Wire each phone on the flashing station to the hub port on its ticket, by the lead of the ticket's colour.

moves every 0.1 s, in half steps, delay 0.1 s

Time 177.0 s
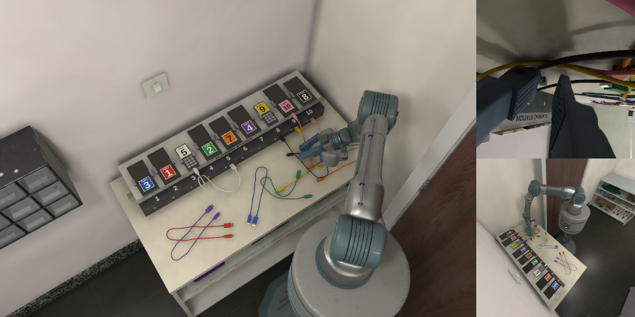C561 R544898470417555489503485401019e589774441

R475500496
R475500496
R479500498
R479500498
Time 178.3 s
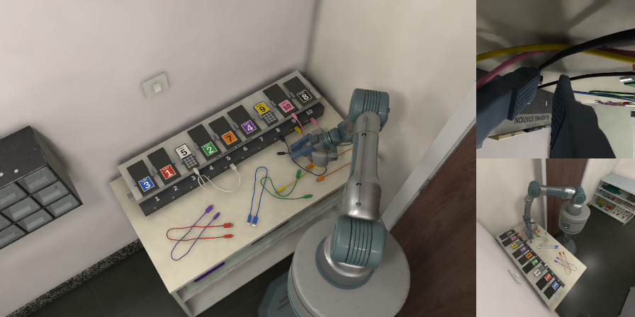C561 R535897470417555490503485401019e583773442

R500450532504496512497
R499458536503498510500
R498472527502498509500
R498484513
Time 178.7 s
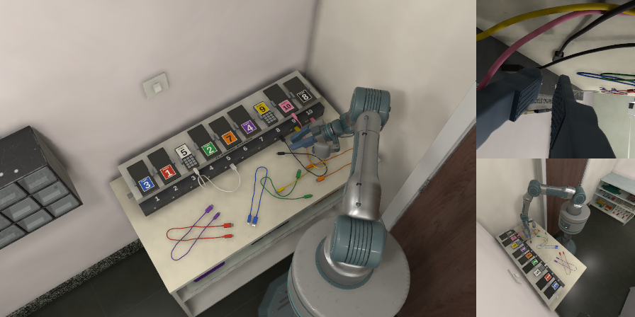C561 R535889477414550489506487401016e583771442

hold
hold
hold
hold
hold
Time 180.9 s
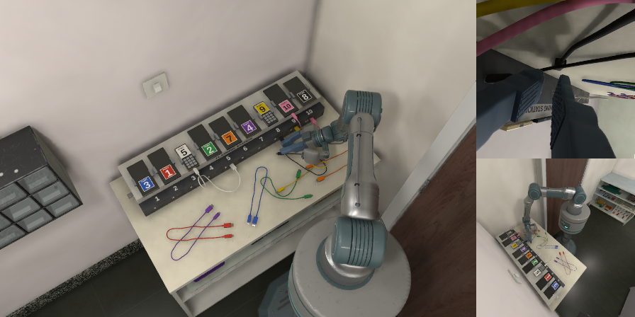C561 R526895475413548493502489401014e577775443

R486528494494498500487
hold
hold
hold
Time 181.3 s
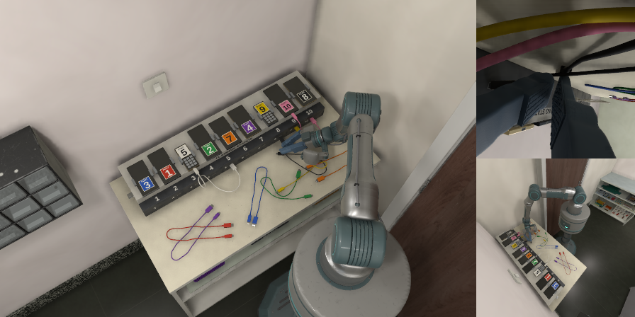C561 R525897476412548494502490401000e577777443

R486518486
hold
hold
hold
hold
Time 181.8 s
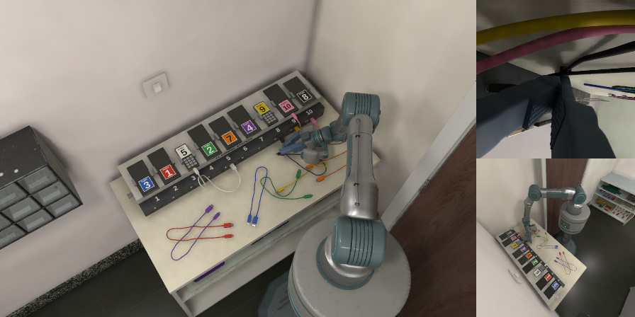C561 R525897475413548492502488401000e577778443

R488514486
R488510486
R491500486
R492490488
R494478492
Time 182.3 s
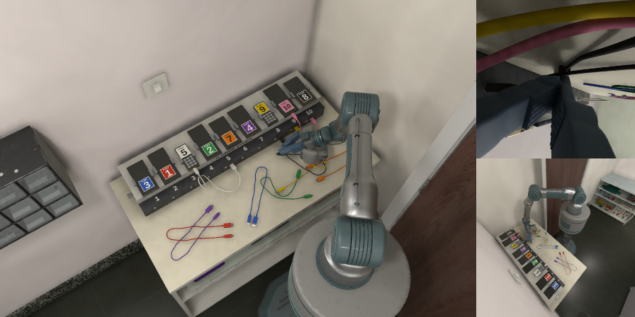C561 R524897475413548492503488401000e577777443

R498470496
R501478496
hold
hold
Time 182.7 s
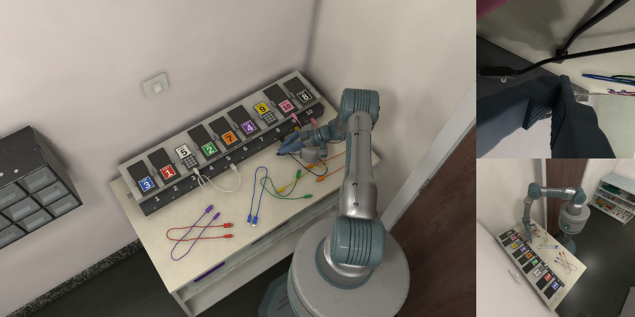C561 R524893474413548491503487401000e576773443

hold
R499502489490500491522
R499508477478500480500
R501514469466502467500
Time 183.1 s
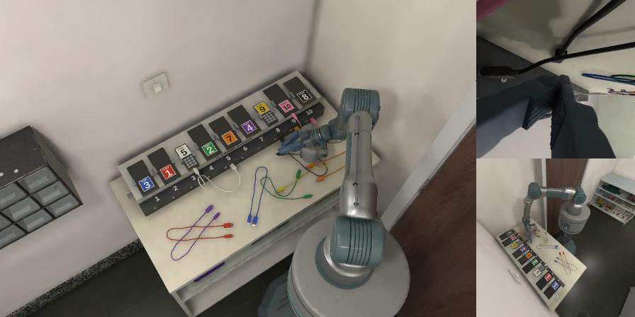C561 R524893473414550490503485401000e576772443

R504518463459506458500
R511518467459510453500
R515516471463514448500
R521518474468518446500
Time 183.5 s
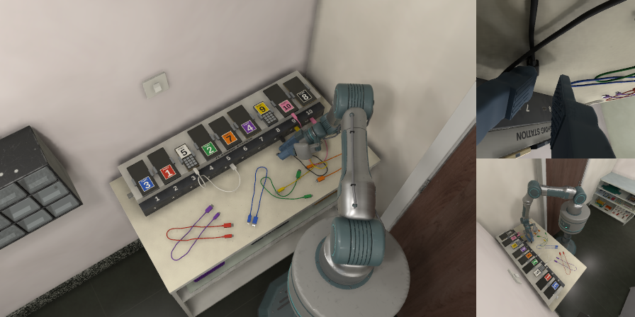C561 R525896468429567478491461409021e569765443

R523518478473520447500
R527516487480524448500
R524512498487526449500
R517500511494528454500
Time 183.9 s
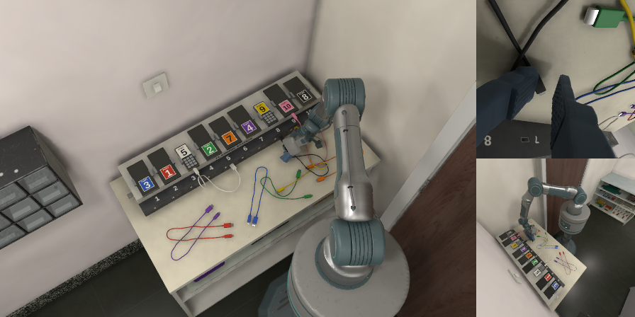C561 R530898465454584473463454420021e561757441

R515490519502530456500
R513480530509532460500
R506476536514532465500
R498472542518534471500
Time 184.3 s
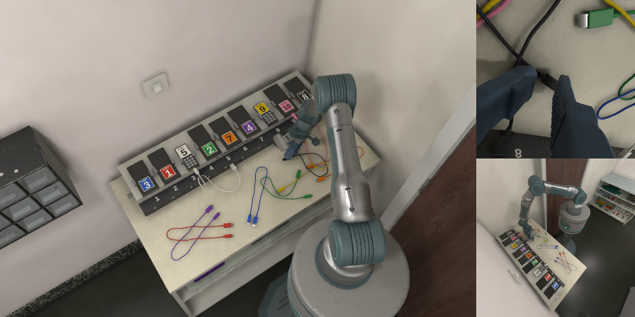C561 R533897470477595480434470431022e553750438

R492468541521532475500
R490470536519526484500
R489476529514520490500
R494486513508512495500
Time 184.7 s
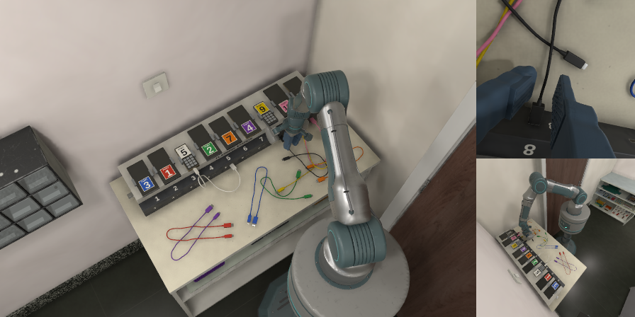C561 R532891479491600497417491445022e546743435

hold
hold
hold
R499498497
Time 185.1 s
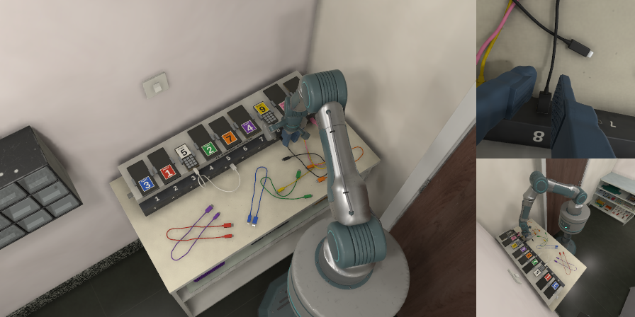C561 R531890481493600500414494449022e545741434

R499500497
R499510497
R499520497
R499528497
R497528496
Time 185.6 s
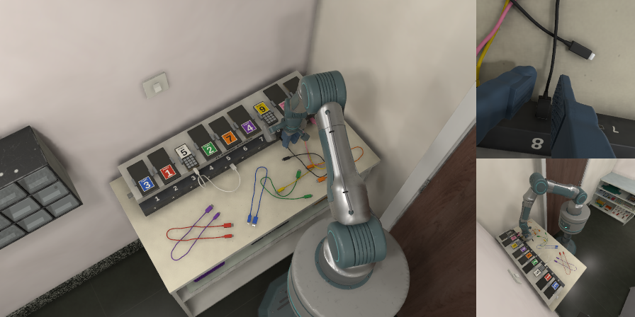C561 R531892480493600500414494449022e545743435

R497526496
R499520497501500498478
R502512497
R503502499
